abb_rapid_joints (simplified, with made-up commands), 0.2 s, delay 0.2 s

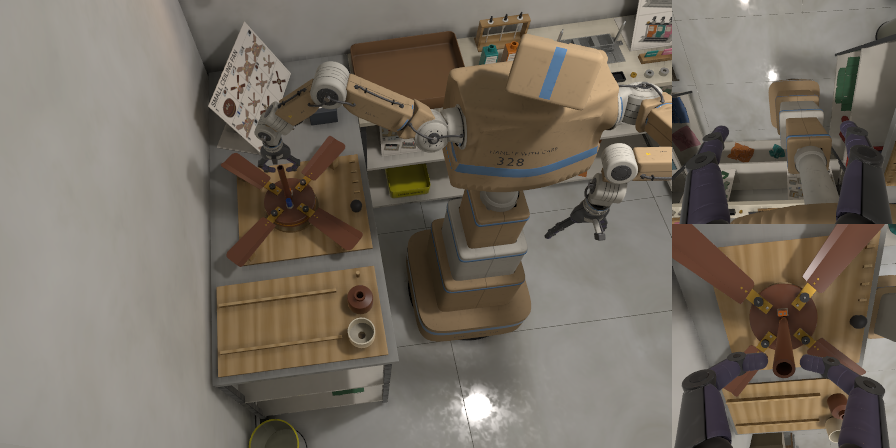R joints 29 127 -116 82 -10 40 -15, -104 -721 264, 0 1 -100, 12 99 1, 33, tips 0 -25 130, 0 24 130. L joints 113 10 -89 118 -84 22 -70, 282 91 363, 0 0 -100, 0 -100 0, 126, tips 0 75 146, 0 -74 147. Torso joints 665. Base. Camera 881 -551 1754, -46 -1 -89, 11 99 -7
T_ROB_R: MoveAbsJ [29.5,126.8,-115.9,81.6,-10.3,40.0,-15.1], v10, fine, tool0;
T_ROB_R: g_MoveTo 32.7;
T_ROB_R: Set_thumb [0.0,-24.9,129.8];
T_ROB_R: Set_index [0.0,24.4,130.4];
T_ROB_L: MoveAbsJ [113.1,9.6,-88.6,117.8,-83.6,22.4,-70.2], v10, fine, tool0;
T_ROB_L: g_MoveTo 126.1;
T_ROB_L: Set_thumb [0.0,74.6,146.0];
T_ROB_L: Set_index [0.0,-74.1,146.5];
Set_torso [665.1];
Set_base [0.0,0.0,0.0];

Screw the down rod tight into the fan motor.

T_ROB_R: MoveAbsJ [30.2,127.1,-115.8,81.8,-10.9,39.4,-13.4], v20, fine, tool0;
T_ROB_R: g_MoveTo 22.9;
T_ROB_R: Set_thumb [0.0,-19.9,129.7];
T_ROB_R: Set_index [0.0,19.4,130.4];
Set_base [0.1,0.0,0.0];
